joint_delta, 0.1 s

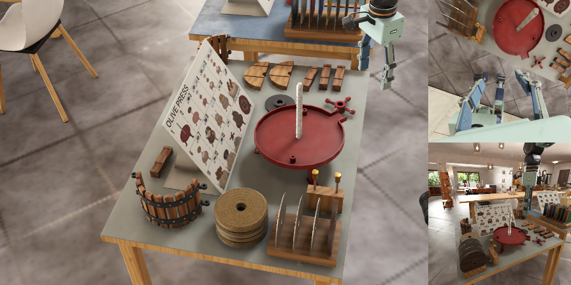R joints -3 8 -16 101 2 72 -35, 447 -85 363, -1 -1 -100, 36 -93 0, 83. Torso joints 317. Base. Camera 825 1064 1274, 3 -72 -69, -99 4 -9

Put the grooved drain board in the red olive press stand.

R470538537495508461468467
